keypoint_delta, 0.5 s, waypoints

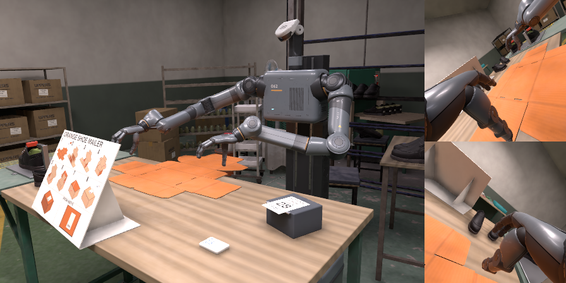R -427 345 1535, -36 89 -29, -68 -46 -56, 64, tips 17 6 123, 27 87 125, 6 87 125, -16 87 121. L -17 364 1376, -42 91 -4, 90 42 11, 96, tips 17 12 122, 29 -104 124, 6 -105 125, -18 -105 121. Base. Camera 1239, -1 21 98, 100 4 0

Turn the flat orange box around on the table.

R473540466504502503498498498t500500501i500500500m500500500r500500500 L498523501476488497525511503t500486502i499516501m500517500r501517500 B500500500
